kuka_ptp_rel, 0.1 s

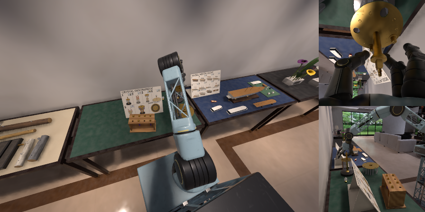R joints 9 58 -26 71 -5 41 -15, 835 -456 215, 3 -47 -88, 100 -2 4, 12, tips 0 -18 176, 30 94 176, 0 17 178, -30 94 176. Torso joints 663. Base. Head -22 48. Camera 14 174 963, 62 -25 -74, -38 -93 0

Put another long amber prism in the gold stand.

PTP_REL {A1 -0.32, A2 -1.63, A3 -0.11, A4 0.67, A5 -0.38, A6 0.48, A7 -0.64}
GRIP(26.7)
SET_thumb({thumb_x 0.0, thumb_y -3.4, thumb_z 0.0})
SET_index({index_x 0.0, index_y 9.0, index_z -6.0})
SET_middle({middle_x 0.0, middle_y 4.2, middle_z 0.0})
SET_ring({ring_x 0.0, ring_y 9.0, ring_z -6.0})
